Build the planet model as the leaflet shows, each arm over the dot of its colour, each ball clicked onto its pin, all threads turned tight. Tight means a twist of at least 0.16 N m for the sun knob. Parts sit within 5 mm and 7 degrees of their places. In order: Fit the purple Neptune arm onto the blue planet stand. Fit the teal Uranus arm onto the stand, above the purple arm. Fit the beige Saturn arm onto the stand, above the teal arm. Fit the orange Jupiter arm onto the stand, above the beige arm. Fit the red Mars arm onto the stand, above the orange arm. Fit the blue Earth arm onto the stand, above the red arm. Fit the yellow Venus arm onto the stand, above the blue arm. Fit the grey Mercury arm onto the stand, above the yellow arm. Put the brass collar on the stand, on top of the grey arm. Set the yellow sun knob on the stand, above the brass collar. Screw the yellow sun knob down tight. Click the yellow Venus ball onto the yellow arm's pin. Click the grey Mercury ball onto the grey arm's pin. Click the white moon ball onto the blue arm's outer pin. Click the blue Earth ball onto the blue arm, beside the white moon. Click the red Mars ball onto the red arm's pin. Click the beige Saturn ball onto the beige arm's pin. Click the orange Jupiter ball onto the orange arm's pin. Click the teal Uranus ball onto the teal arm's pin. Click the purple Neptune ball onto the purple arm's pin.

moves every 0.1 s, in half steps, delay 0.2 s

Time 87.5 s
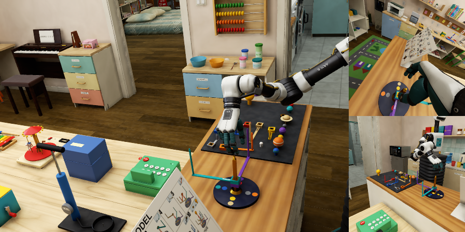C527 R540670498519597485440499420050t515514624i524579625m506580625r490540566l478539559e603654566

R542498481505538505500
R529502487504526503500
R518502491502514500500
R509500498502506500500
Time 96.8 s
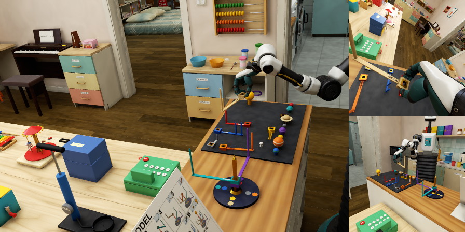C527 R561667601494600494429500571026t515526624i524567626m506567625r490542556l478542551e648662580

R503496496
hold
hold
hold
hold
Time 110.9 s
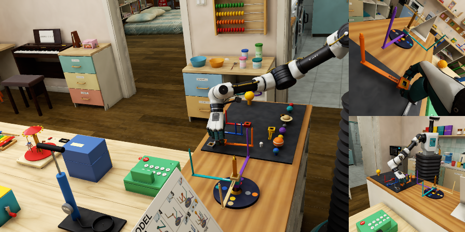C527 R531709576509600497468500405026t515526624i524567625m506567625r490540559l479539554e611653609

R506376467500502500500
R505382452r500501498l500501499
R505388440500502500500
R505400426500504500500
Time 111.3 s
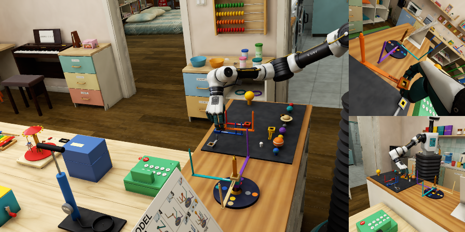C527 R531688571508600497468500405026t515526624i524567625m506567625r490541558l479539553e610648614

R506412412r499502499l500501499
R507426398500504500500
R508442388500504500500
R510458380500506500500
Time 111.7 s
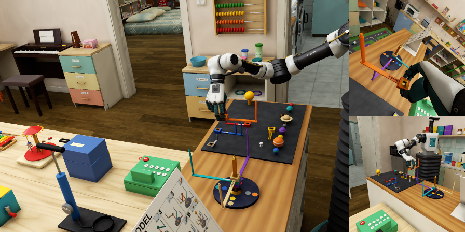C527 R532667553508600497465500406026t515526624i524567625m506567625r490543556l478541551e603648602

R508474377500506500500
R508490377500506500500
R511504376
R509516382500504502500
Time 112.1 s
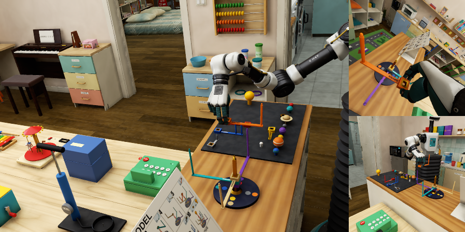C527 R532662528509600497461500408026t515526624i524567625m506567625r490543556l478541551e600653576

R510526392500504502500
R508532412502504502500
R506536434502504502500
R506534458
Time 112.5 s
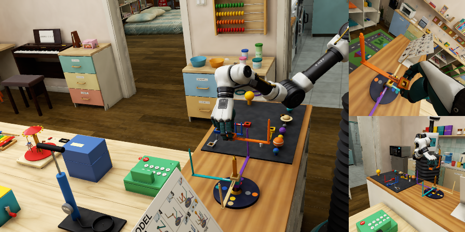C527 R533666508508600496459500409026t515526624i524567625m506567625r490543556l478541551e603654559

R504526478
R504514491
hold
R504498499
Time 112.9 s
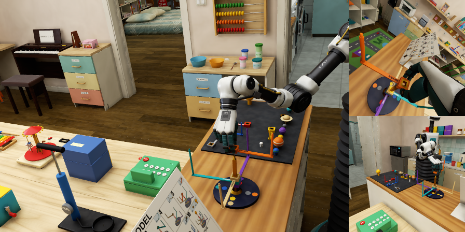C527 R533673501508600497458501409026t515526624i524567625m506567625r490543556l478541551e606655551

hold
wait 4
R502502500498500498500
R502510500497502495500
R502520500497502495500
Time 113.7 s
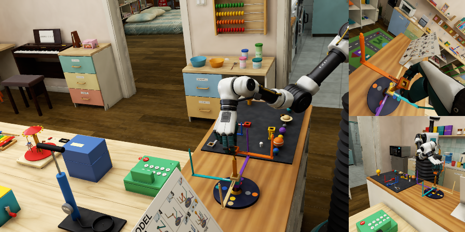C527 R533674500508600497458500409026t515526624i524567625m506567625r490543556l478541551e606656551

R502526498
R502528498498500498500
R504530499
R504534501
